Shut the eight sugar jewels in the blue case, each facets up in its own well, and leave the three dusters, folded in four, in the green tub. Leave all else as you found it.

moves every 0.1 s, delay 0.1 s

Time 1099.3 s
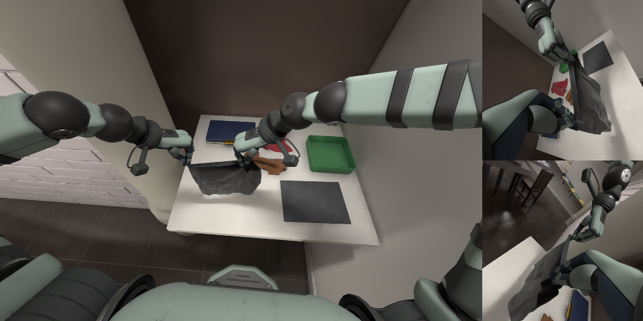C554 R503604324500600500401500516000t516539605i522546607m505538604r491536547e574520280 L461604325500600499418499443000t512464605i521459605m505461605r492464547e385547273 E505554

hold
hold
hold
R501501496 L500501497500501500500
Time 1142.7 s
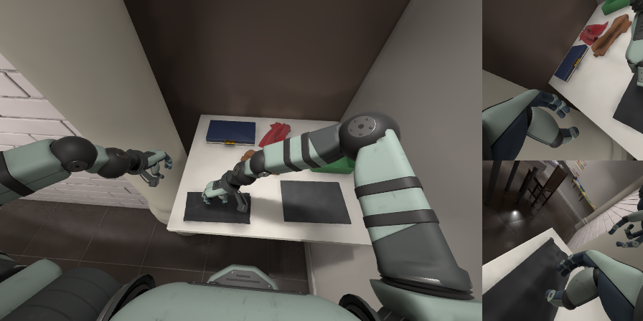C554 R478655317500600499400501506035t513515604i520563605m505564605r492534555e555561306 L435631332499600499474499404026t513480604i520442605m505441605r492467556e379562267 E505554

R501507498
R501508498
R501507498
R501507498
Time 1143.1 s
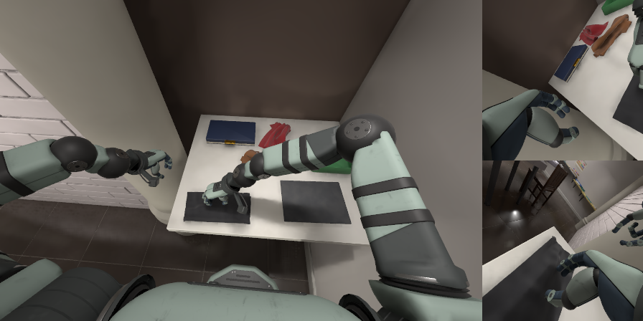C554 R478658317501600499400501506035t513515604i520563605m505564605r492534555e554563306 L435631332499600499474499403026t513480604i520442605m505441605r492467556e379562267 E505554

R501507499
R501507499
R501507498
R501507498
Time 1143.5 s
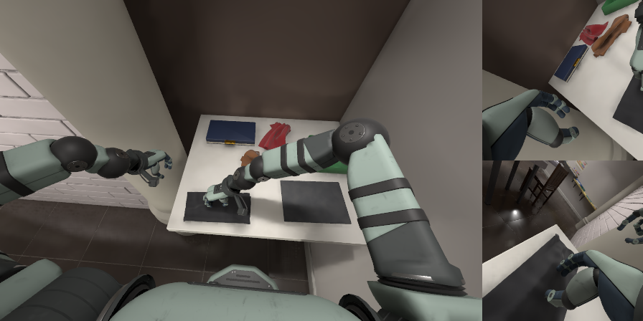C554 R478662317501600499400501506035t513515604i520563605m505564605r492534555e554565306 L435631332499600499474499403026t513480604i520442605m505441605r492467556e379562267 E505554

R501507499
hold
R501501499
hold
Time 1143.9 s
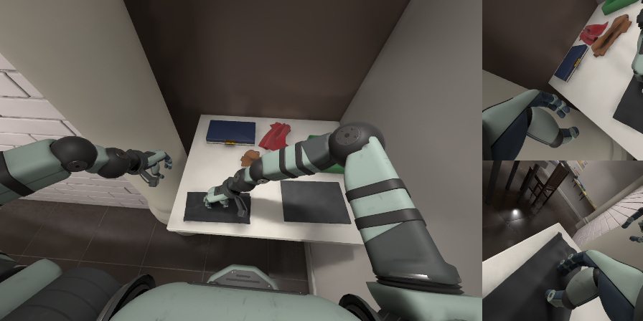C554 R478664317501600499400501506035t513515604i520563605m505564605r492534555e553567306 L435631332499600499474499403026t513480604i520442605m505441605r492467556e379562267 E505554

hold
R501500499
R501501499
R501502499
R501503499
R500503498
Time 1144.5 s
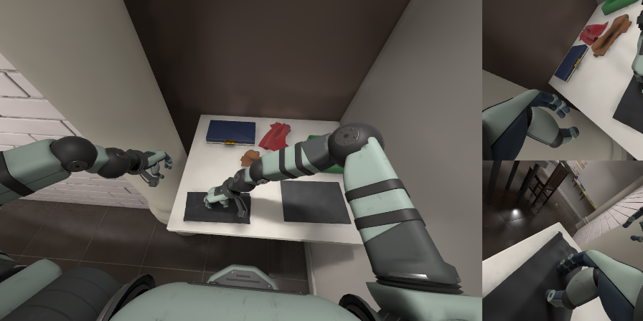C554 R479665317501600499400501506035t513515604i520563605m505564605r492534555e553568306 L435631332499600499474499403026t513480604i520442605m505441605r492467556e379562267 E505554

R500502498
R501503499
hold
Rm500501501
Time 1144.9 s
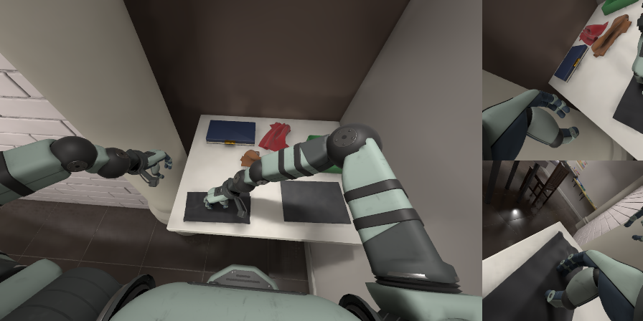C554 R478666317500600500400500506036t513515604i520563605m505563605r492534555e553569307 L435631332499600499474499404026t513480604i520442605m505441605r492467556e379562267 E505554

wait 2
Rt500504500i500497500m500497500
R502502499t500505500i500496500m500496500
Ri500496500m500496500
Rt500504500i500496500m500496500
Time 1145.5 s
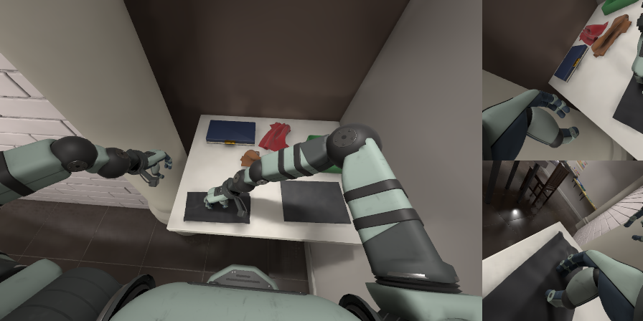C554 R478666317500600500400500506032t513516604i520561605m505561605r492534555e553569307 L435631332499600499474499403026t513480604i520442605m505441605r492467556e379562267 E505554

R502501498t500504500i500496500m500496500
Rt500504500i500496500m500496500
R501502499t500504500i500496500m500496500
Rt500505500i500496500m500496500
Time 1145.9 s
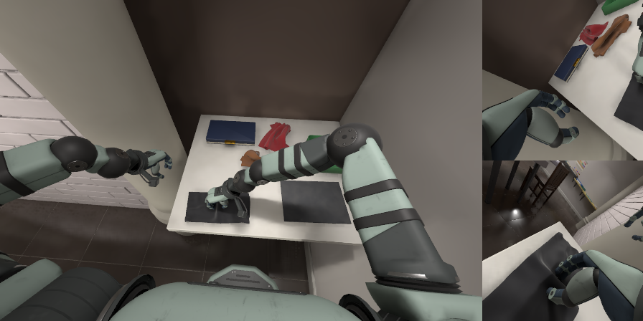C554 R478666317501600500400501506024t513520604i520556605m505556605r492534555e553569307 L435631332499600499474499403026t513480604i520442605m505441605r492467556e379562267 E505554

Ri500496500m500496500
Rt500505500i500496500m500496500
Rt500505500i500496500m500496500
Rt500505500i500495500m500496500
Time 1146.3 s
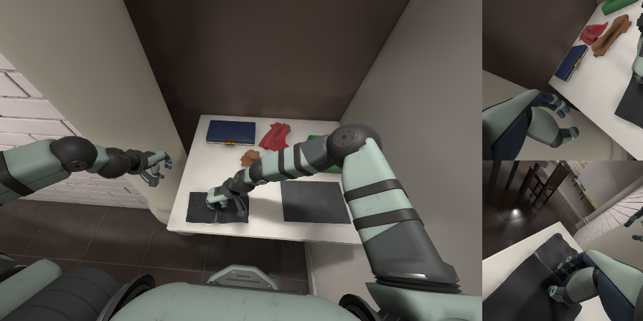C554 R478666317501600500400501506015t512523605i520551605m505551605r492534555e553569307 L435631332499600499474499404026t513480604i520442605m505441605r492467556e379562267 E505554

Rt500505500i500495500m500496500
R501501498t500506500i500495500m500495500
Rt500506500i500495500m500495500
R501502499t501507500i500494500m500495500
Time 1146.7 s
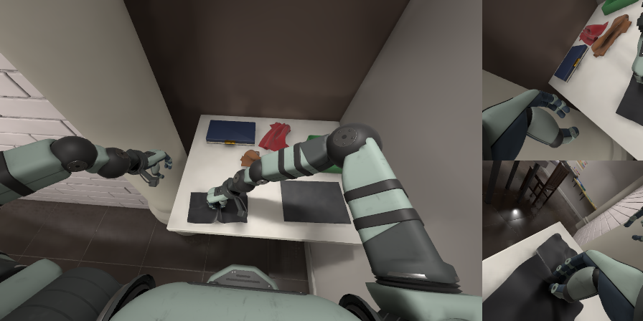C554 R478666317501600500400501506007t512527605i520546606m505547605r492534555e553569307 L435631332499600499474499403026t513480604i520442605m505441605r492467556e379562267 E505554

Rt501503499i500494499m500495500
Ri499494498m500494500
R502502499t501512497i498495498m500496498
Rt502525491i496491496m499492494r500500498
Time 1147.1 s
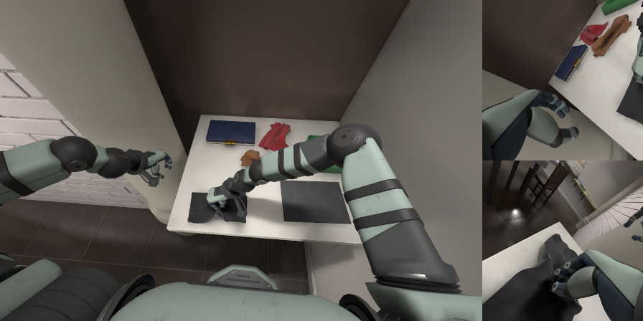C554 R478665317500600500400500506001t512528605i521541605m506542606r492534555e553569307 L435631332499600499474499403026t513480604i520442605m505441605r492467556e379562267 E505554

Rt504535484i495486493m498488491
Rt505537481i495484492m497485490r500500497
Rt505536481
Rr500500498
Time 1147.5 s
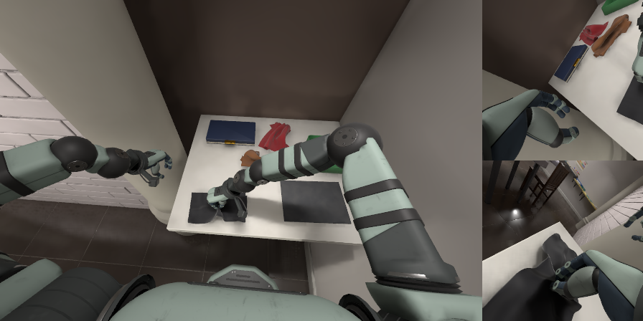C554 R478665317500600500400500506000t512530605i520541605m506543606r492534553e553568307 L435631332499600499474499404026t513480604i520442605m505441605r492467556e379562267 E505554

Rr500500498
Rr500500498
Rr500500498
Rr500501498
Rr500501498
R501499499r500501498
R501498499
